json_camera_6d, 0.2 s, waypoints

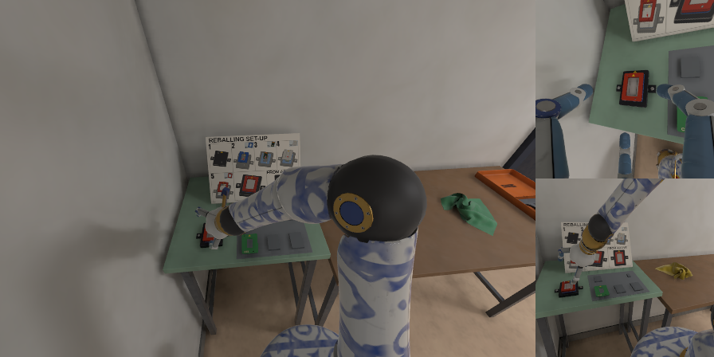R -178 152 713, -42 24 88, 76 62 20, 100, tips 0 -58 146, 50 29 146, -51 29 146. Base. Camera 708, 0 -78 -62
{"arm": {"position": [-0.178, 0.152, 0.713], "rotation": [0.494, -0.750, 0.441, 0.760, 0.618, 0.199], "gripper": 0.100, "thumb": [0.000, -0.058, 0.146], "index": [0.050, 0.029, 0.146], "middle": [-0.051, 0.029, 0.146]}, "base": [0.000, 0.000, 0.000]}

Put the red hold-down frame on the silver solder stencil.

{"arm": {"position": [-0.173, 0.151, 0.704], "rotation": [0.510, -0.755, 0.411, 0.730, 0.633, 0.258], "gripper": 0.100, "thumb": [0.000, -0.059, 0.146], "index": [0.050, 0.029, 0.146], "middle": [-0.051, 0.029, 0.147]}, "base": [0.000, 0.000, 0.000]}
